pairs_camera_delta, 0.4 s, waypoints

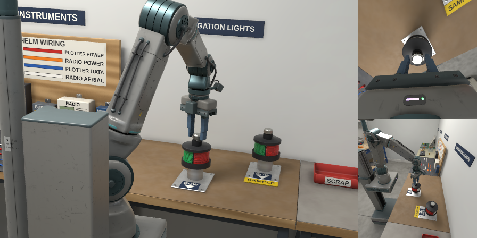R 58 49 1432, -3 96 29, 73 22 -65, 41. Camera 601, 4 -96 -28

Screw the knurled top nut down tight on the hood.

position x=+0 y=+0 z=+0 rotation rx=+0.1 ry=-0.6 rz=-0.1 grip=-40
